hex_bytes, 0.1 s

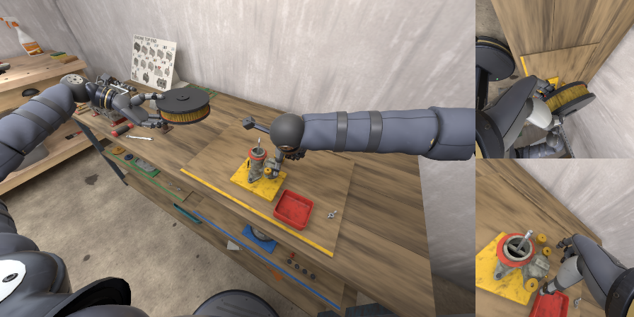R 146 413 381, 1 100 0, 54 0 84, 66, tips 15 -8 124, 15 102 125, 7 44 74, -10 40 66, -21 39 60. L -232 283 506, 98 -17 10, -17 -99 -2, 42, tips 15 -19 124, 21 -76 125, 4 -76 125, -13 -75 122, -28 -72 109. Base. Camera 539, 0 72 69, 100 0 0

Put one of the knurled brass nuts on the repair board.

8128147B580180175685F7FE8227FD8007DF7FE800800800800800800800800800800800800800800800B7A800800800800800800800800800800800800800800800800800800
